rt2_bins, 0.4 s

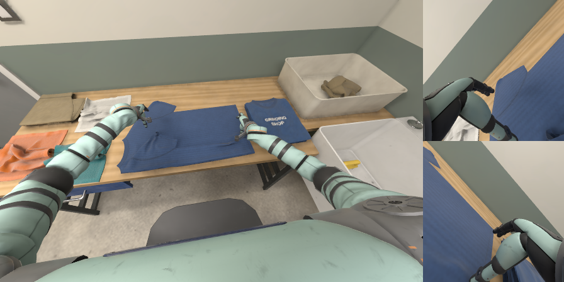R 563 -245 843, 39 0 -92, 92 0 39, 81, tips 13 -10 103, 18 87 105, 3 90 106. L 636 247 903, 20 0 -98, -98 1 -20, 81, tips 13 11 103, 18 -85 105, 3 -90 106. Base. Head -9 54. Camera 86 -11 1455, 54 -9 -84, -15 -99 1

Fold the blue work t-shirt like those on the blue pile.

0 128 128 128 128 128 128 0 128 128 128 128 128 128 128 128 128 128 128 128 128 128 128 0 128 128 128 128 128 128 128 128 128 128 128 128 128 128
